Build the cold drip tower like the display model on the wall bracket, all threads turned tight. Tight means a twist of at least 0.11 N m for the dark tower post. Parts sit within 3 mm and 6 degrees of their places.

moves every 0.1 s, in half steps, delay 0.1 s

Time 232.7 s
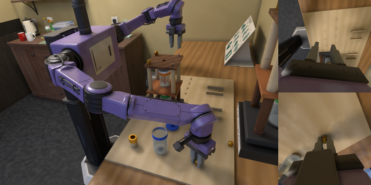C531 R535648369500600500560500420017e455577388 L542589521500600500578500438038e511554596

R499400503e489458486
R500372507e490450488
R497356521
R495358537
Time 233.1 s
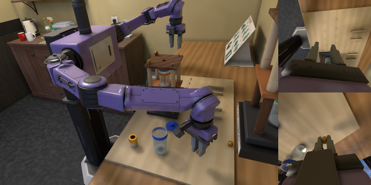C531 R535630369501600500559500420017e453570386 L542589521500600500578500438038e511554596

R491366560
R489378580
R486392601e489446502
R485404614e495452508
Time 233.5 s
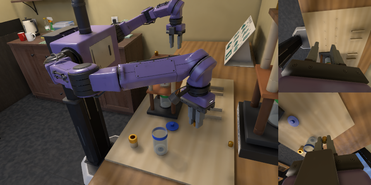C531 R534606381501600500559499420017e450558384 L542589521500600500578500438038e511553597

R483412622
R485416626501498502500
R483418627
R485418628e513446535
